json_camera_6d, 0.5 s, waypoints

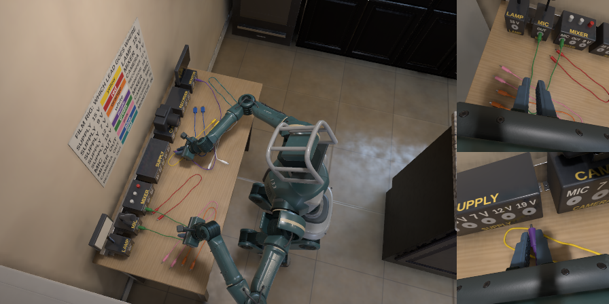R -255 -2 1795, -70 15 70, 26 -86 44, 11. L -192 335 1447, -60 22 77, 25 -86 44, 12. Base. Camera 2429, 2 -45 -89
{"right": {"position": [-0.255, -0.002, 1.795], "rotation": [-0.669, -0.493, -0.557, 0.261, -0.857, 0.444], "gripper": 0.011}, "left": {"position": [-0.192, 0.335, 1.447], "rotation": [-0.757, -0.459, -0.465, 0.250, -0.861, 0.443], "gripper": 0.012}, "base": [0.000, 0.000, 0.000]}

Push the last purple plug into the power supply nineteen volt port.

{"right": {"position": [-0.258, -0.002, 1.795], "rotation": [-0.667, -0.494, -0.558, 0.263, -0.857, 0.444], "gripper": 0.000}, "left": {"position": [-0.192, 0.335, 1.447], "rotation": [-0.757, -0.459, -0.465, 0.250, -0.861, 0.443], "gripper": 0.012}, "base": [0.000, 0.000, 0.000]}
